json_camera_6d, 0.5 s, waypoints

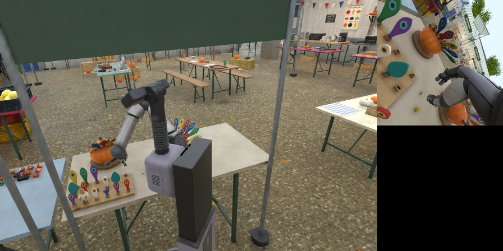R -381 220 1305, 20 75 63, -40 -52 75, 35, tips 13 16 104, 20 63 106, 5 63 105, -8 34 56. Base. Camera 936, -5 -90 -43
{"arm": {"position": [-0.381, 0.220, 1.305], "rotation": [-0.893, 0.403, -0.201, -0.404, -0.520, 0.752], "gripper": 0.035, "thumb": [0.013, 0.016, 0.104], "index": [0.020, 0.063, 0.106], "middle": [0.005, 0.063, 0.105], "ring": [-0.008, 0.034, 0.056]}, "base": [0.000, 0.000, 0.000]}

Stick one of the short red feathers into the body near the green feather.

{"arm": {"position": [-0.373, 0.299, 1.277], "rotation": [-0.891, 0.417, -0.178, -0.351, -0.388, 0.852], "gripper": 0.034, "thumb": [0.013, 0.016, 0.104], "index": [0.021, 0.062, 0.105], "middle": [0.005, 0.063, 0.105], "ring": [-0.008, 0.034, 0.056]}, "base": [0.000, 0.000, 0.000]}
